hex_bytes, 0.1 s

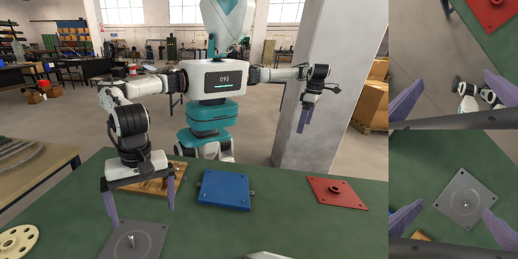R -126 402 340, 0 100 0, -93 0 -36, 128. L 538 373 823, 0 100 0, -66 0 -75, 128. Base. Camera 539, 0 43 90, 100 -1 0

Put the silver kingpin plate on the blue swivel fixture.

7C68928957FD80282E500800800800800800800000800800800
